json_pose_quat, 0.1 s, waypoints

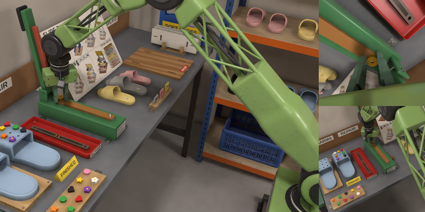R 986 -49 70, 7 -5 -100, 60 80 0, 25. Camera 258 909 834, 28 -79 -54, -92 -39 10
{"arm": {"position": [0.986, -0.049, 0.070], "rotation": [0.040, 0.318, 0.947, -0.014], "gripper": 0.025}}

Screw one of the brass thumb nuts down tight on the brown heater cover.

{"arm": {"position": [0.986, -0.047, 0.071], "rotation": [0.038, 0.412, 0.910, -0.018], "gripper": 0.000}}
